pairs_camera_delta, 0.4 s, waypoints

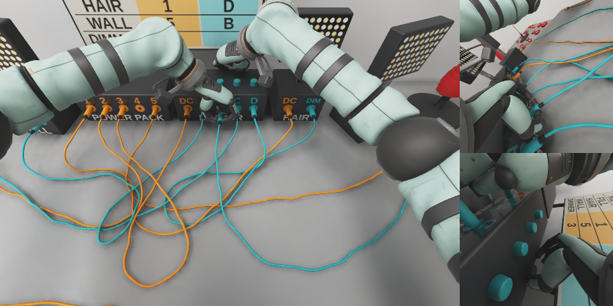R 8 -213 568, 15 6 99, -97 -20 16, 8, tips 14 25 90, 15 54 91, 6 37 62. L -22 -73 520, 0 62 78, -100 4 -3, 0, tips 14 -30 89, 15 -48 91, 6 -38 52. Base. Head 0 34. Camera 1204, 0 -61 -79

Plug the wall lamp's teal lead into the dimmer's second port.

R: position x=+0 y=+4 z=+4 rotation rx=-0.2 ry=+0.1 rz=-0.3 grip=+1 thumb thumb_x=+0 thumb_y=-1 thumb_z=+0 index index_x=+0 index_y=+0 index_z=+0 middle middle_x=+0 middle_y=+0 middle_z=+0 | L: position x=+0 y=-5 z=+6 rotation rx=-0.6 ry=-0.8 rz=-0.3 grip=+1 thumb thumb_x=+4 thumb_y=-20 thumb_z=-12 index index_x=+5 index_y=+20 index_z=-15 middle middle_x=+0 middle_y=+0 middle_z=+0 | base forward=+0 left=+0 turn_left=+0.0 | head pan=-0.2 tilt=-0.2
